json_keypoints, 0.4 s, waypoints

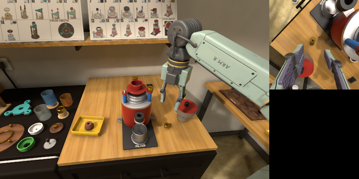R 626 -146 151, 0 0 -100, 60 80 0, 48. Base. Head -1 35. Camera 244 -2 475, 82 -1 -57, -2 -100 0
{"arm": {"points": [626.3, -146.1, 271.4, 605.9, -173.4, 151.4, 646.6, -119.2, 151.3]}, "base": [0.0, 0.0, 0.000], "head": [-0.018, 0.612]}

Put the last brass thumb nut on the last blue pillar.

{"arm": {"points": [624.2, -151.7, 182.0, 627.7, -185.7, 62.1, 621.0, -118.3, 61.9]}, "head": [-0.020, 0.611]}
